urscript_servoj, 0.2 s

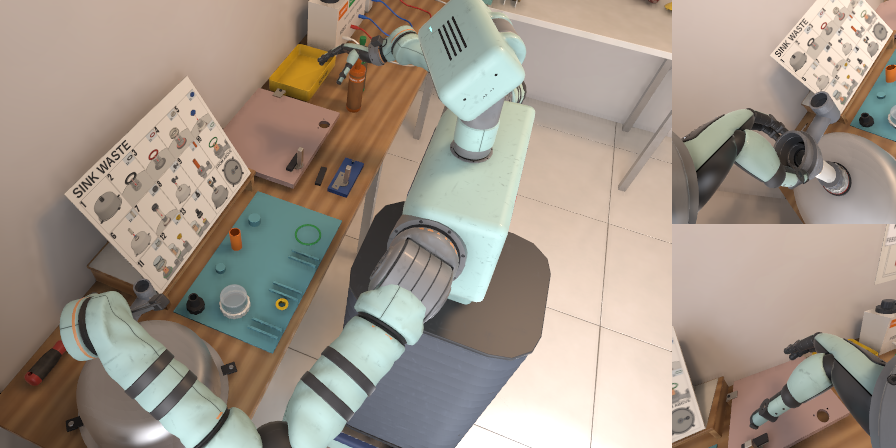R joints -17 59 28 127 74 -54 92, 421 -403 1058, 52 63 -58, 77 -64 0, 81, tips 13 -10 103, 18 89 104, 3 90 105. L joints 22 69 10 99 112 -98 27, 467 425 1065, -4 -11 -99, -94 34 0, 50, tips 13 -8 104, 20 -71 105, 5 -71 105. Torso joints 286. Base. Camera 30 681 1839, 19 -61 -77, -93 -37 6
servoj([-0.3039, 1.0349, 0.4817, 2.2161, 1.2892, -0.9481, 1.6070]) # right
rq_move(0) # right
set_thumb([0.013, -0.010, 0.103]) # right
set_index([0.018, 0.089, 0.104]) # right
set_middle([0.003, 0.090, 0.105]) # right
servoj([0.3781, 1.2008, 0.1666, 1.7259, 1.9592, -1.7161, 0.4645]) # left
rq_move(95) # left
set_thumb([0.013, -0.008, 0.104]) # left
set_index([0.020, -0.071, 0.105]) # left
set_middle([0.005, -0.071, 0.105]) # left
set_torso([0.286])
set_base([0.000, 0.000, 0.0000])

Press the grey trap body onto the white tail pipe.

servoj([0.3731, 1.1954, 0.1673, 1.7162, 1.9526, -1.7142, 0.4520]) # left
rq_move(142) # left
set_thumb([0.015, -0.036, 0.098]) # left
set_index([0.019, -0.057, 0.103]) # left
set_middle([0.004, -0.057, 0.102]) # left
set_base([0.000, 0.000, 0.0005])
